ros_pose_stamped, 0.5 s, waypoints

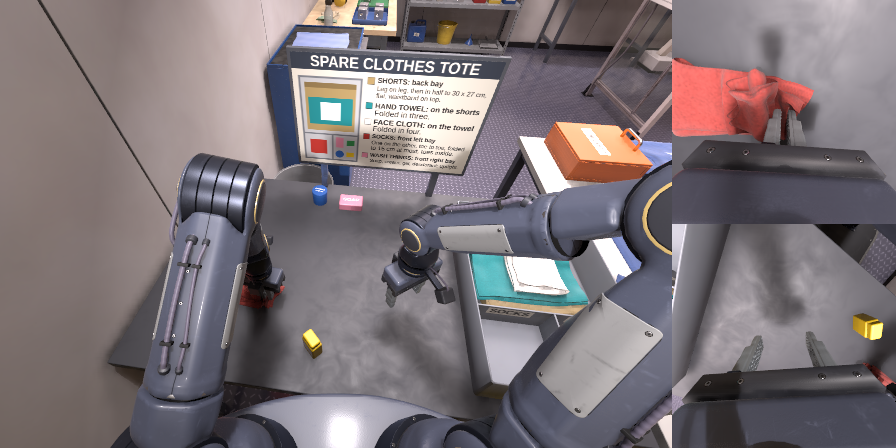R 370 -151 182, 0 0 -100, -48 88 0, 62. L 456 194 17, 0 0 -100, -23 -97 0, 8. Base. Head 0 49. Camera 51 0 785, 66 0 -75, 0 -100 0
right_pose: {position: {x: 0.3700, y: -0.1513, z: 0.1817}, orientation: {x: 0.246, y: -0.969, z: 0.001, w: 0.000}}
right_gripper: {position: 0.0615}
left_pose: {position: {x: 0.4561, y: 0.1944, z: 0.0169}, orientation: {x: -0.993, y: 0.117, z: -0.002, w: 0.001}}
left_gripper: {position: 0.0084}
base: {forward: 0.0000, left: 0.0000, turn_left: 0.000}
head: {pan: 0.001, tilt: 0.850}

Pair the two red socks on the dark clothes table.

right_pose: {position: {x: 0.3701, y: -0.1514, z: 0.1817}, orientation: {x: 0.246, y: -0.969, z: 0.001, w: 0.000}}
left_pose: {position: {x: 0.4555, y: 0.1962, z: 0.0244}, orientation: {x: -0.993, y: 0.117, z: 0.000, w: 0.000}}
left_gripper: {position: 0.0078}
head: {pan: 0.002, tilt: 0.848}
